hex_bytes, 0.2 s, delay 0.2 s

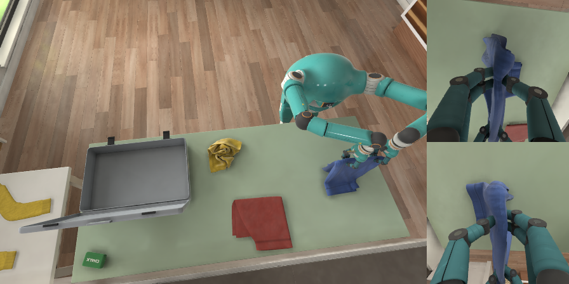R 707 1069 372, 1 100 -8, -12 8 99, 4, tips 0 -10 143, 12 11 145, -12 12 145. L 860 1067 393, 2 100 -9, 13 -9 -99, 4, tips 0 11 143, 12 -10 145, -12 -10 145. Base. Camera 1269, 0 91 42, 100 0 0

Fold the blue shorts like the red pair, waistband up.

80280780480D7EA801FFF800800800800800800800800800800800800800800800FFF800800800800800800800800800800800800
